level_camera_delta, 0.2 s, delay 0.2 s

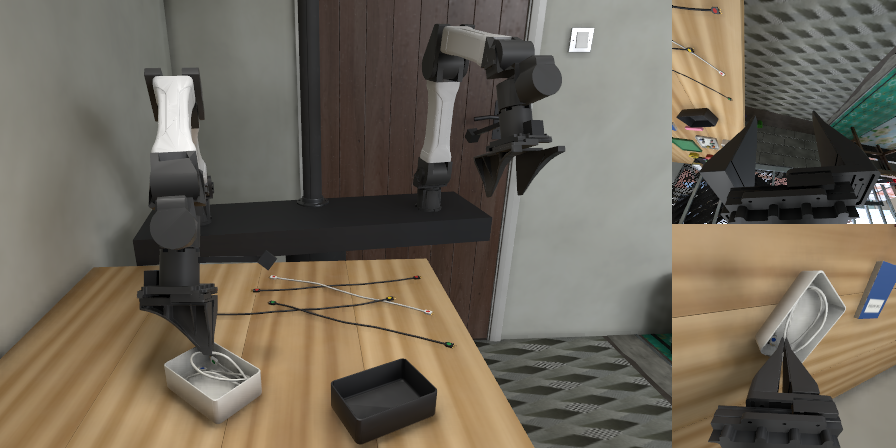R -189 401 576, 1 91 -41, -7 -41 -91, 1. L 323 247 860, 8 93 -36, 92 7 39, 75. Camera 1249, 0 34 94, 100 0 0

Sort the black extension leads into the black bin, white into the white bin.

R500500500500500500515 L500500500
